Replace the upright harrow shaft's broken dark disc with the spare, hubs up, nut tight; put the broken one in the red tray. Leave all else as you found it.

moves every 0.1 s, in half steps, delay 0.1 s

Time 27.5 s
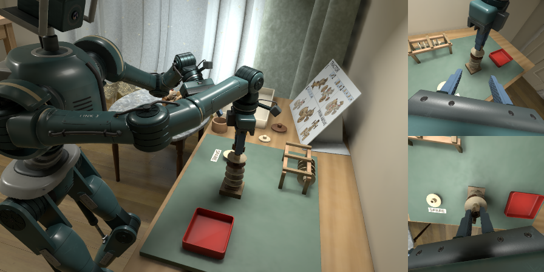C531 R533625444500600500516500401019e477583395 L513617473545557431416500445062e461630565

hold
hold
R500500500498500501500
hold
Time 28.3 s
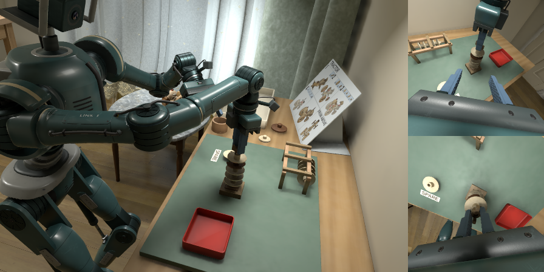C531 R533625444500600500539500408024e477583395 L513617473545557431416500445062e461630565

R500500500497590499500
R500500500497602499500
R498500501499604498500
R500500500502604499500
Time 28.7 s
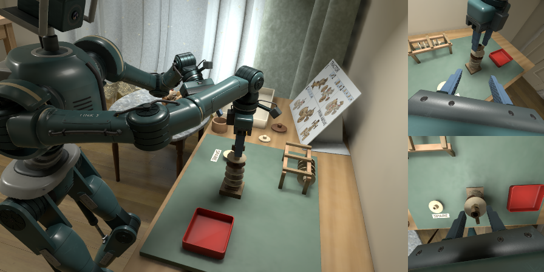C531 R533625443500600499481499402047e477583396 L513617473545557431416500445062e461630565

R500500500502604499500e503508501
R500500500499606498500
R501502502499606498500
R500500500499604498500
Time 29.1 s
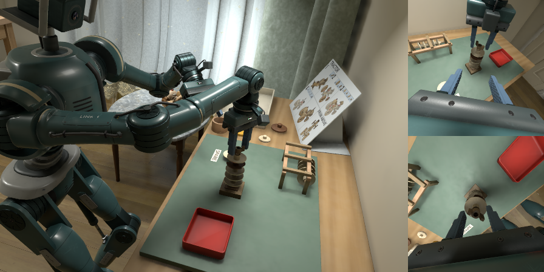C531 R533625443500600500418500443047e477584395 L513617473545557431416500445062e461630565

R500500500500604500500
R500500500500604500500
R500500500499604498500
R500500500499604498500
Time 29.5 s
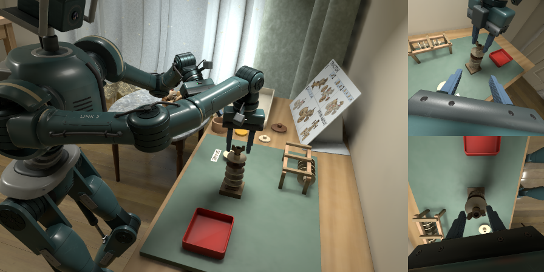C531 R533625444500600500403500526047e477584396 L513617473545557431416500445062e461630565

R500500500499604498500
R500500500499604498500
R500500500499606498500
R500500500502606499500
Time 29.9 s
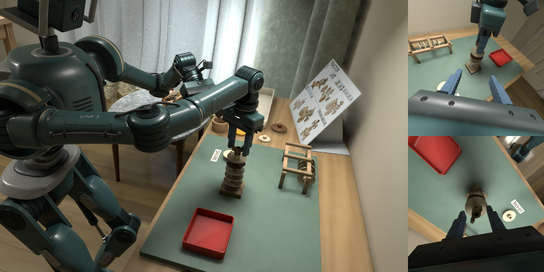C531 R533625444500600499448501585047e477584396 L513617473545557431416500445062e461630565

R500500500502606499500
R500500500500604500500
R500500500497604499500
R500500500499604498500
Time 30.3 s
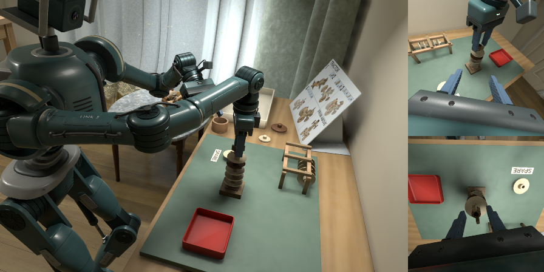C531 R533625444500600500513500599047e477584396 L513617473545557431416500445062e461630565

R500500500499604498500
R499500498500604500500
R500500500500604500500
R500500500499604498500e500510500
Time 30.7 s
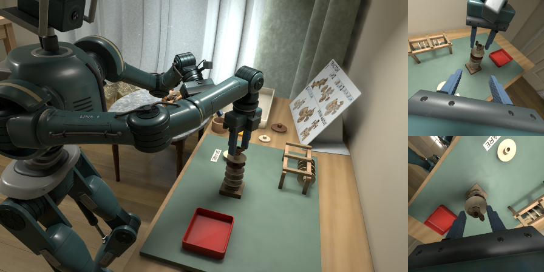C531 R533625443500600500579500562047e477584396 L513617473545557431416500445062e461630565

R500500500499598498500
R500500500500560500500
R500500500500524500500
hold
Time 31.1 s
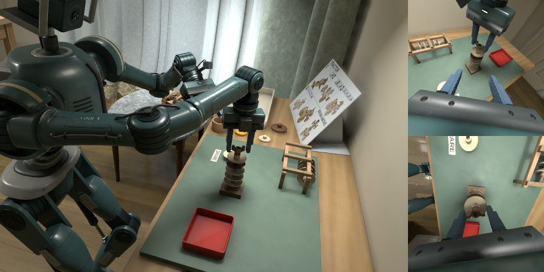C531 R533625443500600500600500503047e477585396 L513617473545557431416500445062e461630565

hold
R500500500500498500460
R500500500500498500460
R500500500500500500460
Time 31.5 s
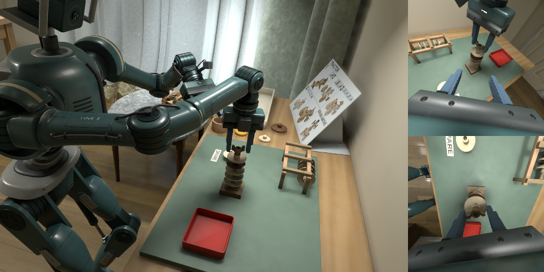C531 R533625443500600500600500501044e477585396 L513617473545557431416500445062e461630565

R500500500500500500490
R500500500500492500490
R500500500500458500490
R500500500501420502500
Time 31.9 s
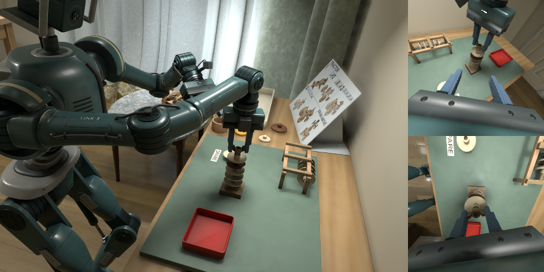C531 R533625443500600500600500503037e477585396 L513617473545557431416500445062e461630565

R500500500501400502500
R498500501501394502500
R498500501501394502500
R498500501499394503500
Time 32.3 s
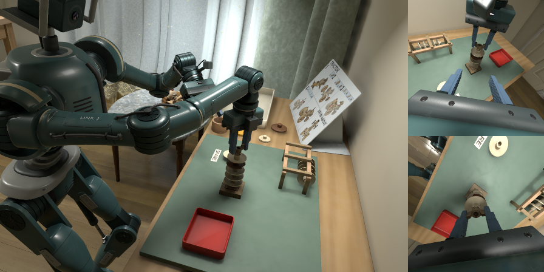C531 R533625444501600500570499571037e477584395 L513617473545557431416500445062e461630565

R500500500499396503500
R499500498499394503500
R499500498499396503500
R499500498499396503500
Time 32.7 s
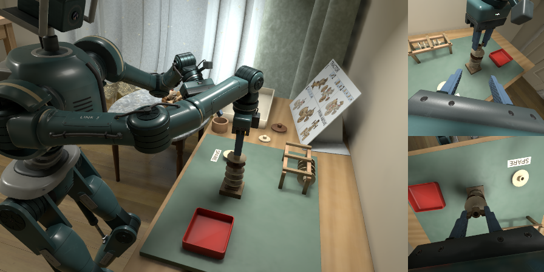C531 R533625444501600500510500600037e477584395 L513617473545557431416500445062e461630565

R499500498499396503500
R499500498498396501500
R499500498498396501500
R499500498498394501500
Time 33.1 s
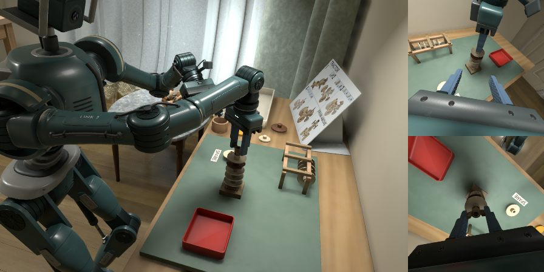C531 R533625444500600500438500579037e477584395 L513617473545557431416500445062e461630565

R500500500501394502500
R500500500501394502500
R500500500498394501500
R498500501498396501500
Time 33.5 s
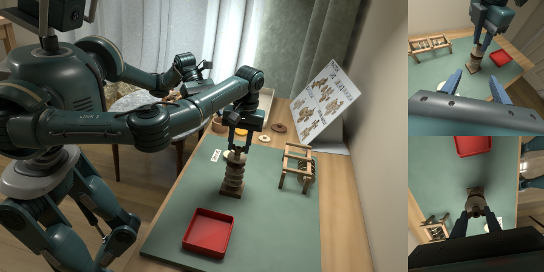C531 R533625444500600501401500513037e477583395 L513617473545557431416500445062e461630565

R499500498499394503500
R499500498501396502500
R499500498499396503500
R500500500499396503500
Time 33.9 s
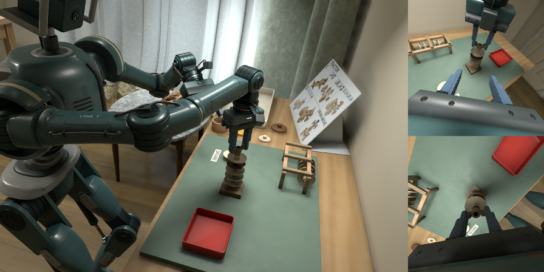C531 R533625444501600501426501433037e477583395 L513617473545557431416500445062e461630565

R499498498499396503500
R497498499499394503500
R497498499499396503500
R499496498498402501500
